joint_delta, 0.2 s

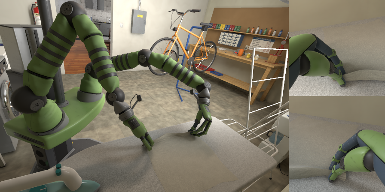R joints 105 -48 108 134 2 -11 74, 584 -155 896, 38 28 -88, 66 -75 5, 6, tips 15 30 146, 23 50 143, 7 53 142. L joints -13 64 -18 49 48 64 -55, 777 12 897, -32 -35 -88, -66 75 -5, 6, tips 15 -29 147, 24 -48 144, 7 -52 144. Torso joints 383. Camera 647 -620 1371, -20 86 -46, 95 28 12

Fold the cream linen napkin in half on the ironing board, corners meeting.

R508502503498497500498494t500505499i500497501m500497501 L499506499492498501505494t500496499i499507499m500505500
